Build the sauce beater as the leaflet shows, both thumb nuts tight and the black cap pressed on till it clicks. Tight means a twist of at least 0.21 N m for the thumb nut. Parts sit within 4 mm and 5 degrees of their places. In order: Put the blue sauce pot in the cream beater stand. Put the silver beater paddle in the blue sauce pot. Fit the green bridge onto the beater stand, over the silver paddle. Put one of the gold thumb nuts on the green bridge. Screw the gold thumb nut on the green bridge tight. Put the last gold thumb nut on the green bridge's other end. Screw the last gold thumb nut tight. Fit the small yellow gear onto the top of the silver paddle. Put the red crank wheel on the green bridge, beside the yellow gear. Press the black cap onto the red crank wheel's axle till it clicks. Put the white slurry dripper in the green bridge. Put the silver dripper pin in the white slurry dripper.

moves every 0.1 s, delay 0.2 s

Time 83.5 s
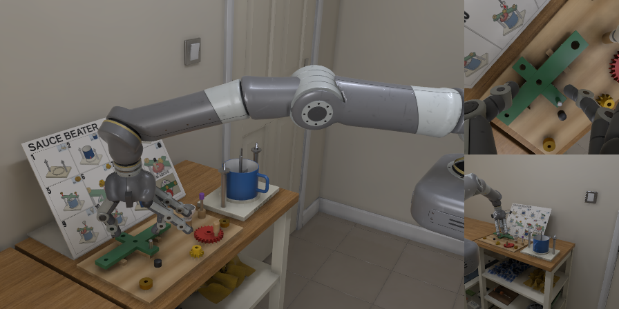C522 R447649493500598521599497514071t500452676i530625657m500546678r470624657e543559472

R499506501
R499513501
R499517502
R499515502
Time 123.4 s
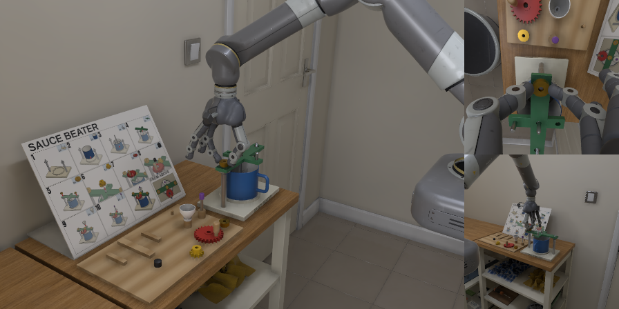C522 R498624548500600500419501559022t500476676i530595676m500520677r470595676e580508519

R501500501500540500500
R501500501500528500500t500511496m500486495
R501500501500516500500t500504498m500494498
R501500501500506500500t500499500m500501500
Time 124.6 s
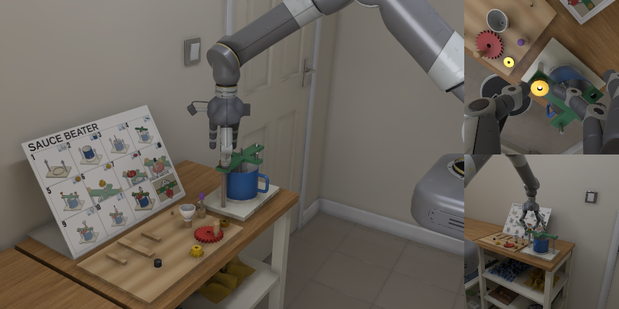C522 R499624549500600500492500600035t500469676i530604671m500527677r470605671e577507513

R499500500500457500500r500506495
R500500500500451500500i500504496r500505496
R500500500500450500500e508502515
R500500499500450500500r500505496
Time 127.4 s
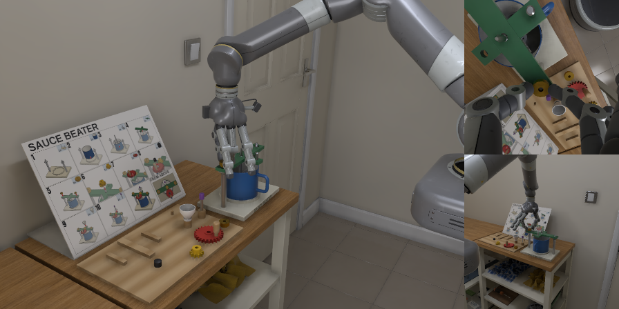C522 R499624548500600500519500402022t500475676i530612667m500520677r470611668e587513534

R500500501499550500500i500492505r500492505
R500500501500551500500i500492504r500493504
R500499501500550500500i500493504r500496502
R500500501500550500500e496497492
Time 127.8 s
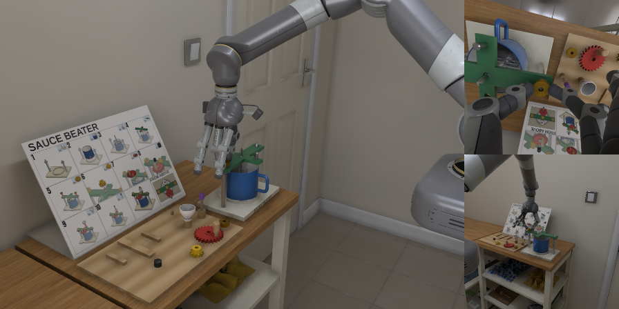C522 R498624548500600500444500417022t500476675i530602673m500520677r470602674e585510529

R500500501500551500500i500496502r500498501
R500500501500550500500
R500500502500550500500
R500499502500550500500
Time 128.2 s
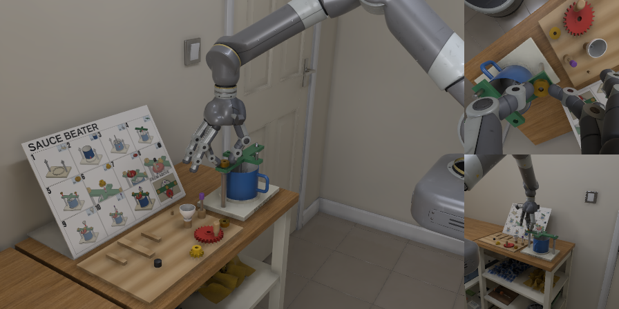C522 R498624548500600500404500472022t500476675i530597676m500520677r470599675e583509526

R501499501500550500500
R501500501501550500500
R501500501501550500500
R501499501500550500500
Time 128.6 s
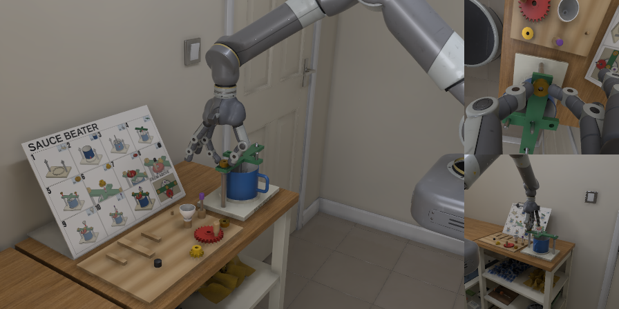C522 R498624548500600500412501547021t500476676i530595677m500520677r470597676e581508520

R501500501500547501500
R501500501500536500500e498498494
R501499501500524500500t500508497m500488496
R501500501500512500500t500502499m500497499
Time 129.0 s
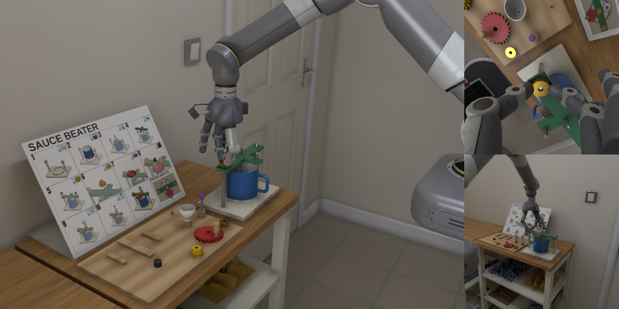C522 R498624548500600500475500597021t500476676i530595677m500520677r470597676e578507514

R501500501501504500500t500499500m500501500
Rt500498500m500503500
Rt500497500m500504500
Rt500495500i500504498m500507500r500503498
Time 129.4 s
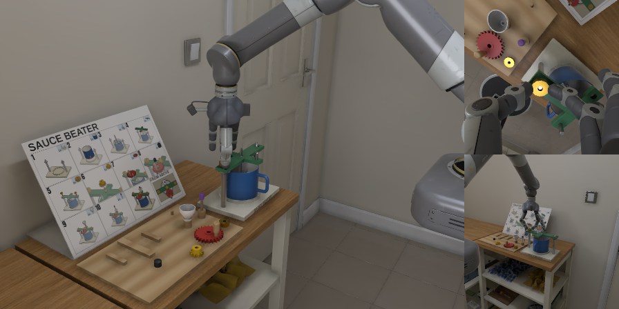C522 R499624548500600500492500600024t500473676i530595677m500521678r470597676e578506513

Rt500495500i500516491r500515491
Rt500496500i500519489r500517490
R500500499500487500500t500499500i500519488m500502500r500516490
R499500499500466500500i500515490r500514490
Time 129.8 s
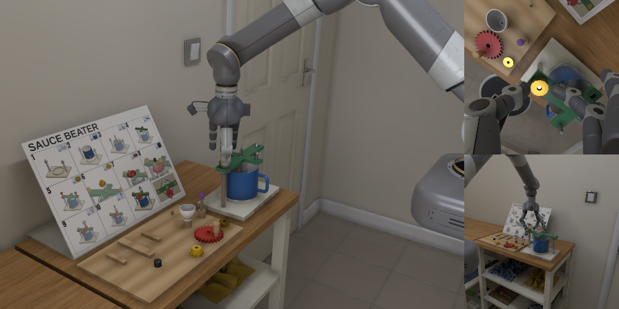C522 R499624549500600500492500600035t500469676i530604672m500527678r470605671e578506513

R499500500500453500500t500501500i500511491r500510492
R500500500500451500500i500507494r500507494
R500500500500451500500
R500499499500451500500r500502498
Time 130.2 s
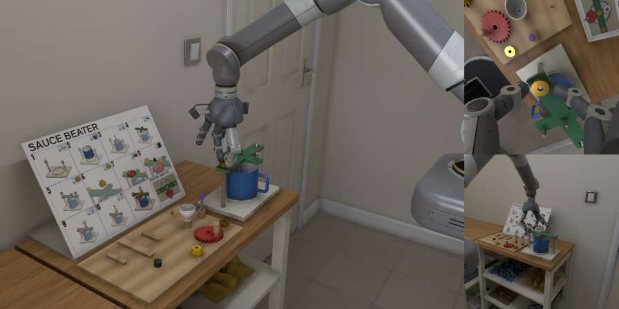C522 R498624548500600500442500581037t500468676i530622660m500528678r470621660e580507518

R500499499500451500500i500501499
R500500500500450499500r500501499
R500501500500450499500r500503497e506506515
R500501500500451500500r500503497
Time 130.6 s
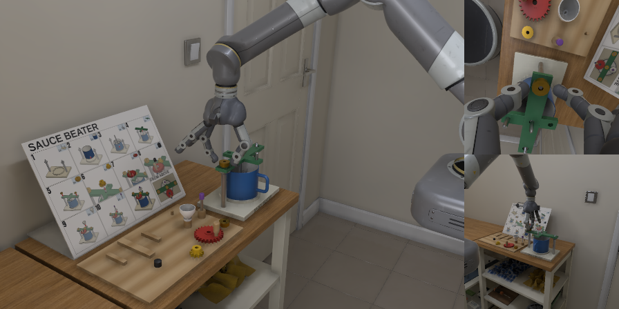C522 R498624548500600500402500518037t500469676i530624657m500528678r470622659e582508523

R500499500500452500500
R500499499500451500500r500503497
R500500499500451500500
R501501500500451499500
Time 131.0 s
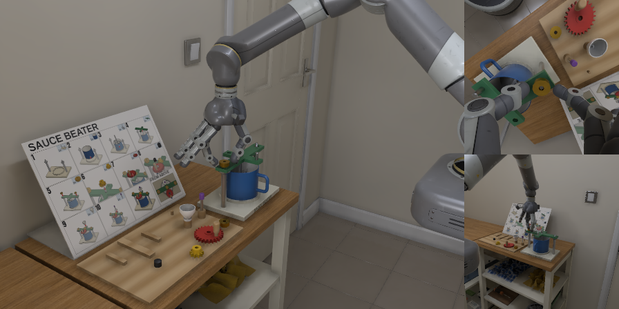C522 R498624548500600500412500453037t500469676i530624657m500528678r470622659e584510527

R501500500500451499500
R501500500500451500500t500501500r500503498
R501500500499451500500t500505500m500496500
R501500500500451500500
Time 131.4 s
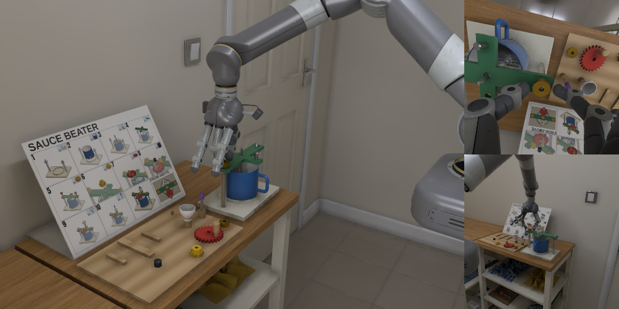C522 R498624548500600500479500402037t500469676i530624657m500528678r470622659e587512533

R500500500500456500500t500505500
R500500499500463500500t500505500m500496500e504507509
R500500500500473500500t500505500m500496500
R501500500500483500500t500499500
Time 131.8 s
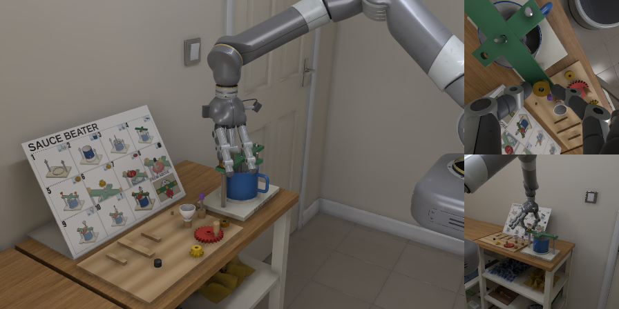C522 R499624548500600500548500412028t500473676i530624657m500525678r470624657e589514537

R500500499500495500500t500503499
R500500499500508500500t500507498i500495504m500491497r500495504
R500500500500524500500t500513495i500493506m500485494r500493506
R500500500500540500500t500514495i500492506m500483493r500492506
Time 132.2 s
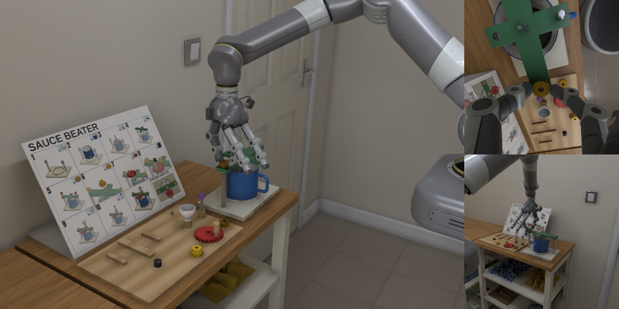C522 R499624548500600500564500423025t500474676i530624657m500522678r470624657e589515538

R499500499500548500500i500492506m500483494r500492506
R499500500500550500500t500512496i500492506m500484494r500492506
R499501500500550500500t500507498i500492505m500491497r500492505
R500501500500549500500t500503499i500493505m500496499r500492505
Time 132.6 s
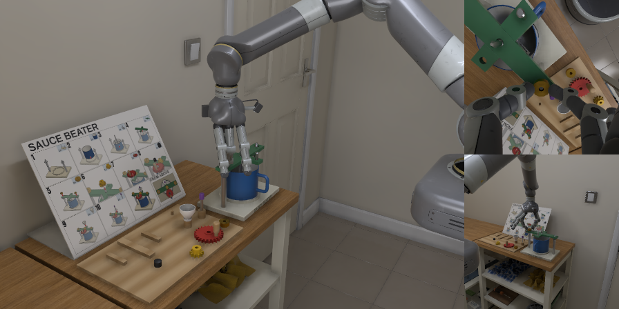C522 R499623548500600500507500400020t500477675i530615664m500520677r470615664e587512533

R500502500500549500500i500496503r500496503e496497494
R499502501500549500500i500501500r500501500
R499502501500550500500i500503498r500503498
R500501501500550500500
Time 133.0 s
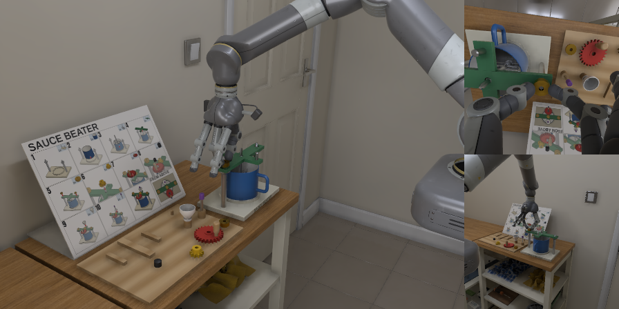C522 R498623548500600500436500423020t500477675i530608669m500521677r470608669e585510529

R500501501500550501500i500503498m500495499r500503498
R500502501500550501500
R500501501500549500500
R500502502500549500500
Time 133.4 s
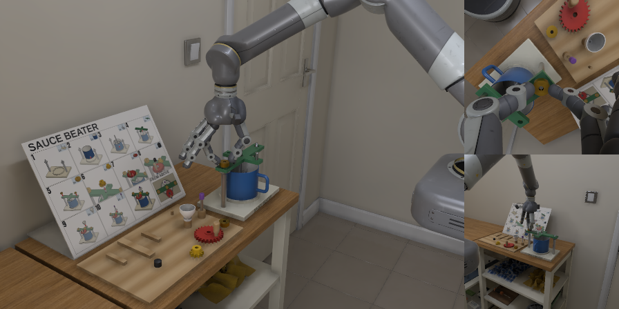C522 R498623548500600500400500491020t500477675i530612667m500521677r470611667e583508524

R500502502500550500500
R501501501500550500500
R501502501500549500500
R501502501500549500500
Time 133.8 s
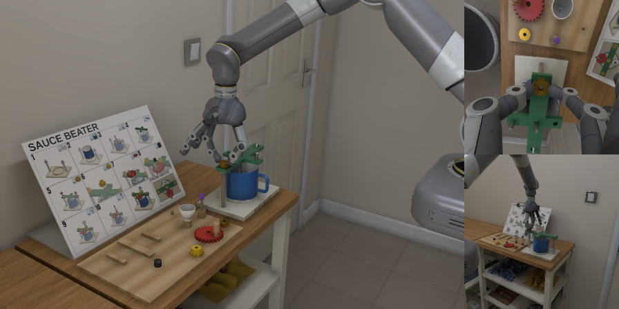C522 R498623548500600500422500563020t500477675i530612667m500520677r470612667e580507518

R501501502500543500500
R501501501500531500500e498500496
R501502501500518500500t500502500m500498500
R501502501500508500500t500499500m500501500
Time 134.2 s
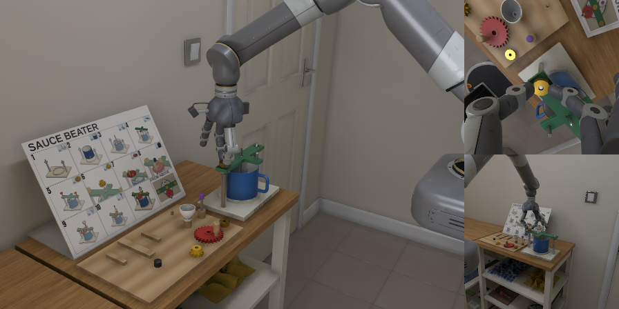C522 R498623548500600500480500598020t500477675i530612667m500520677r470612667e578506514

Rt500498500m500502500
Rt500497500m500503500
R501501501500500500500t500496500m500504500
R500501501t500495500i500504497m500506500r500504497
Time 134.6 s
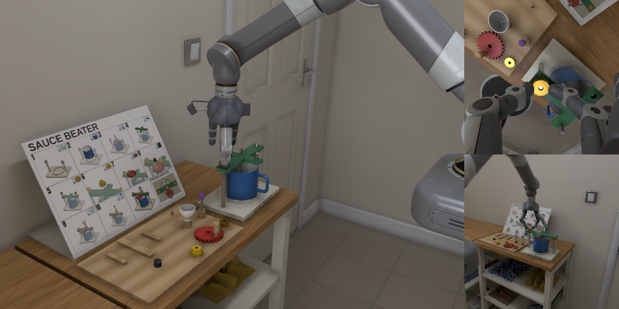C522 R499623548500600500492500600023t500475675i530612667m500522677r470612667e578506514

Rt500494500i500508494r500508494
R500500500500498500500i500509493m500504501r500510493
R500501500500492500500t500498501i500508494r500508494
R500502500501483500500i500505496r500505496
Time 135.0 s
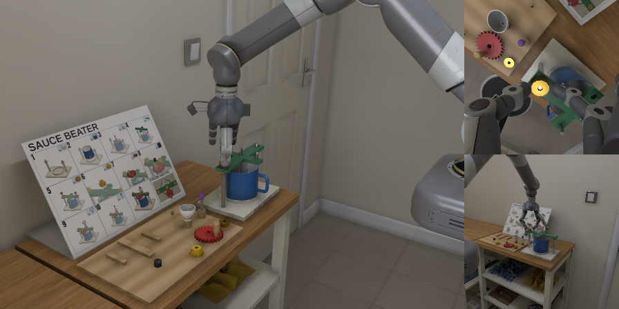C522 R499624548500600500492500600034t500470675i530618663m500527677r470617663e578507514

R499501500500470500500r500502498
R499500500500458500500i500501499r500501499
R500500500500453500500r500501499
R500500500500452500500r500503497
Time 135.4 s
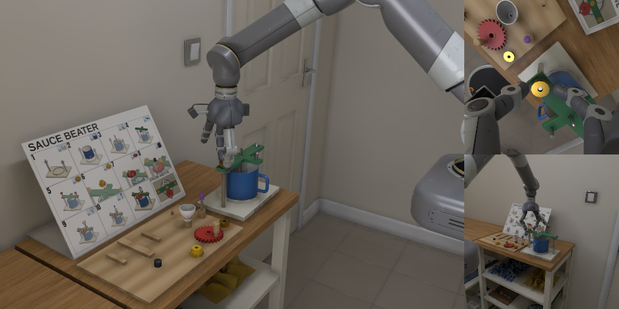C522 R498624548500600500457500590037t500468676i530624658m500529678r470623658e579507517

R500499499500452500500
R500500499500452500500
R500500500500452500500
R500500500500452500500
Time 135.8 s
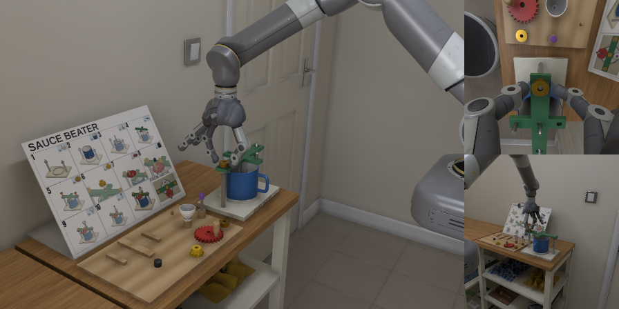C522 R498624548500600500407500537037t500469676i530624657m500529678r470622659e582508522

R500500500500452500500
R500500499500452499500
R500500499500452500500e506505513
R500500500500453500500
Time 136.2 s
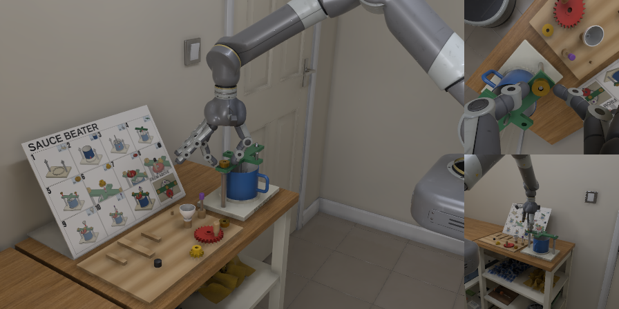C522 R498624548500600500407500463037t500469676i530624657m500529678r470622659e583510527

R501500500500453500500
R501500499500452500500
R501500500500452500500
R501500500500453500500t500505500m500496500r500502498
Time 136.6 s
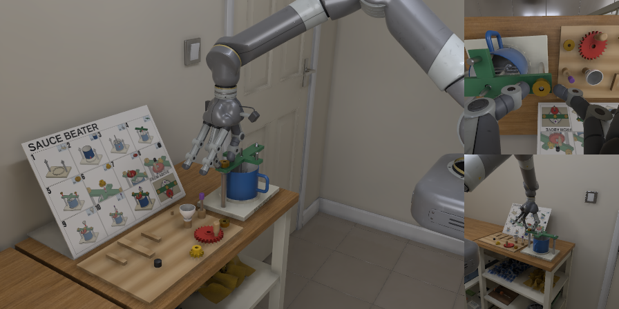C522 R498624548500600500457500410037t500469676i530624657m500529678r470622659e586512532

R500500500500452500500m500495500
R500500500500453500500t500506500m500495500
R500500500500460500500t500506500m500495500r500503497e504506510
R501500500500468500500t500505500m500495500
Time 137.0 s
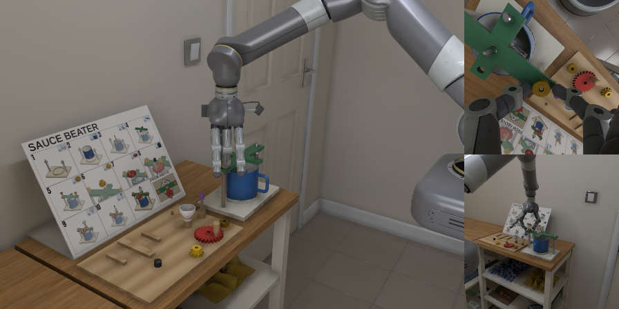C522 R499624548500600500530500405030t500472676i530624657m500525678r470621660e588514536

R501500500500477500500t500501500m500499500
R500501500500487500500t500511496i500497503m500482493r500502498
R500501500500501500500t500522490i500493506m500466484r500499501
R500500500500514500500t500530485i500493506m500456475r500495504
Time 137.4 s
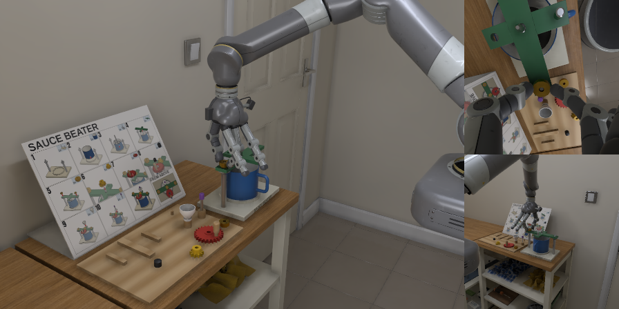C522 R499624548500600500568500427026t500474677i530624657m500524679r470621661e589515539

R500500500500530500500t500529486i500492506m500457476r500493506
R500500499500543500500i500492506r500492506
R499504502500549499500t500519491i500492506m500466481r500493505
R499504502500551499500t500520491i500492505m500465480
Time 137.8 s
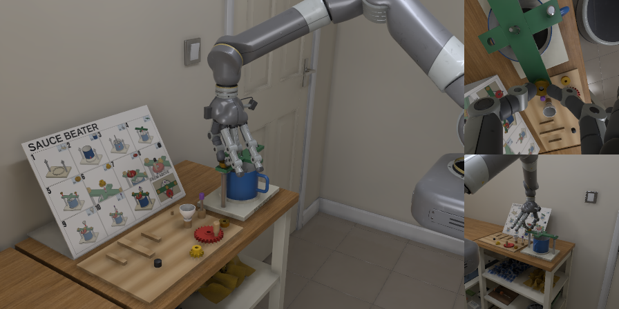C522 R499623547500600500550500413007t500485672i530617663m500515675r470616664e589514537

R499504502500551500500i500492505r500499501e495498493
R499504502500550500500i500494504e496499494
R500504502500550500500i500493504r500501499
R500504502500551500500
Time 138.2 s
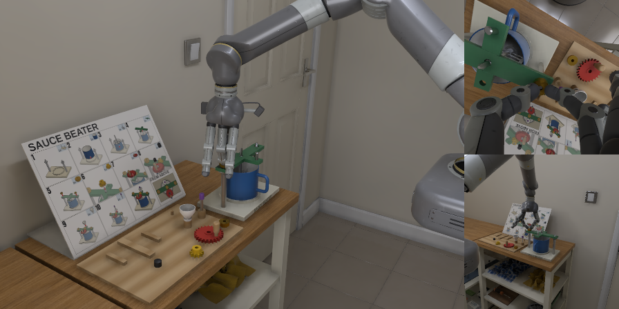C522 R498623547500600500466500406007t500485672i530606671m500515675r470607671e586512531

R500504502500550500500i500497501r500499500
R500504502500550500500i500498501r500497502
R501504503500551500500i500497501r500495503
R501504502500550500500
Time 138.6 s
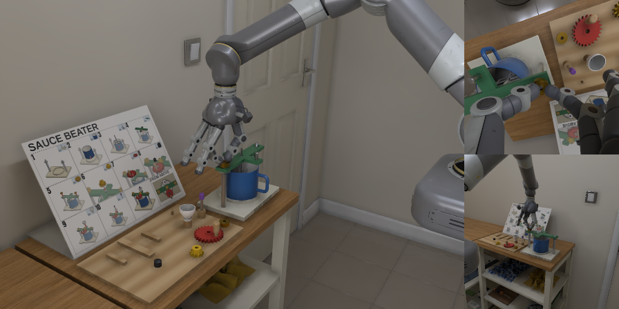C522 R498623548500600500410500456007t500485672i530600674m500515675r470607671e583510526

R501504502500546500500
R501504502500541500500i500497501
R501504502500535500500
R501504501500530500500
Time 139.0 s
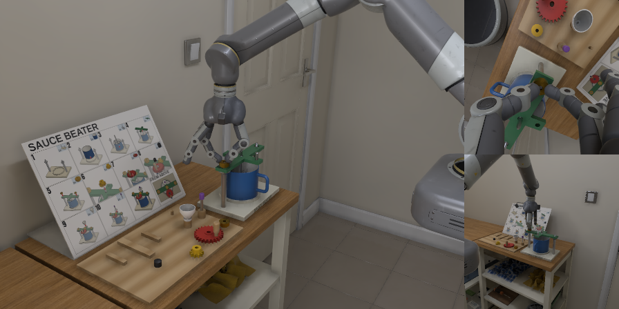C522 R498623548500600500403500526007t500485672i530597675m500515675r470603673e581508522

R501504501501518500500
hold
R501504501500502500500
hold
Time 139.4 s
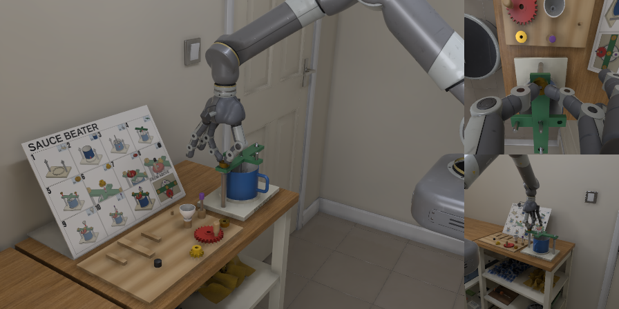C522 R498623548500600500418500557006t500485672i530595676m500514675r470602673e580508519

R501505501500503500500
R501505501500513500500
R501505501500524500500e498500498
R501505501500528500500e498500497
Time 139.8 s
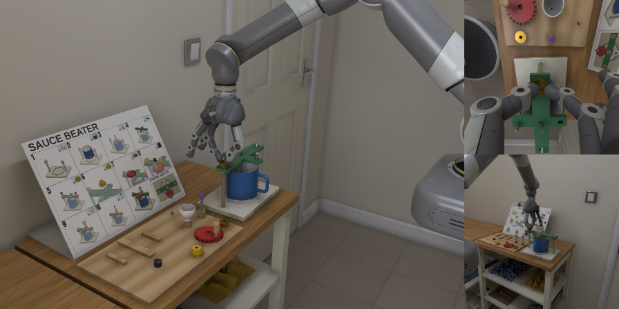C522 R498623548500600500420500559006t500485672i530595676m500514675r470602673e580508519

R501506500500527500500
R501506500500518500500
R500506499
hold
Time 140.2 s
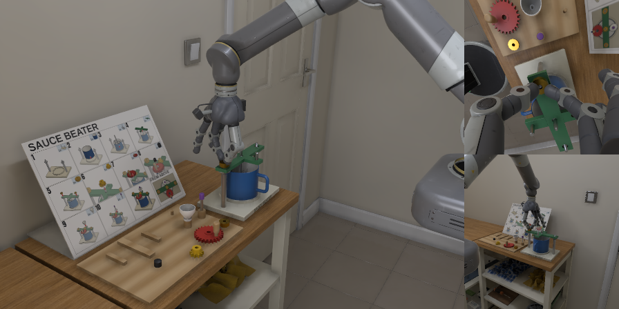C522 R498623549500600500445500584008t500484673i530595676m500515675r470602673e580507518

hold
R500506499500514500500
R500506499500526500500
R500507499500529500500
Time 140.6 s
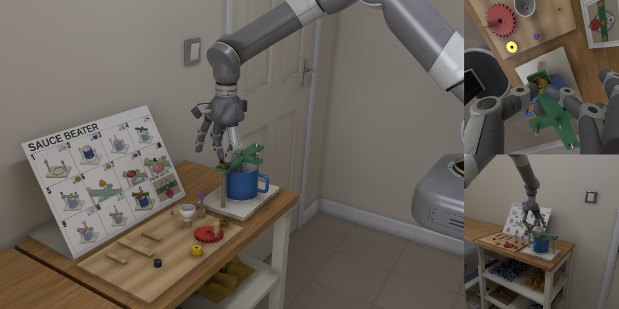C522 R498623549500600500449500586008t500484673i530595676m500515675r470602673e579507517

R498507499500527500500
R497507499500518500500
hold
hold
